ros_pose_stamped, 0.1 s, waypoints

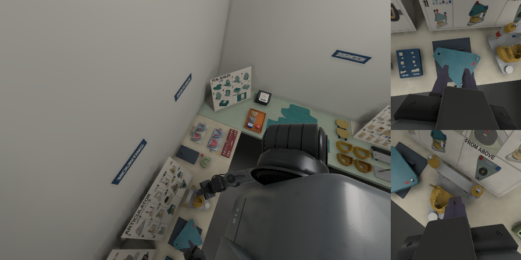R 185 -105 101, 37 38 -85, 72 -70 0, 4. L 128 148 146, 41 -11 -91, -26 -96 0, 32. Base. Camera 188 -58 1019, 21 -43 -88, -90 -43 0
right_pose: {position: {x: 0.1851, y: -0.1048, z: 0.1006}, orientation: {x: -0.887, y: -0.373, z: -0.252, w: 0.106}}
right_gripper: {position: 0.0036}
left_pose: {position: {x: 0.1284, y: 0.1480, z: 0.1457}, orientation: {x: 0.968, y: -0.130, z: 0.215, w: 0.028}}
left_gripper: {position: 0.0319}
base: {forward: 0.0000, left: 0.0000, turn_left: 0.000}

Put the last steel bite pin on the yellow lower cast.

right_pose: {position: {x: 0.1849, y: -0.1040, z: 0.0980}, orientation: {x: -0.886, y: -0.373, z: -0.252, w: 0.106}}
right_gripper: {position: 0.0004}
left_pose: {position: {x: 0.1280, y: 0.1478, z: 0.1449}, orientation: {x: 0.967, y: -0.132, z: 0.215, w: 0.028}}
base: {forward: 0.0002, left: 0.0001, turn_left: -0.001}
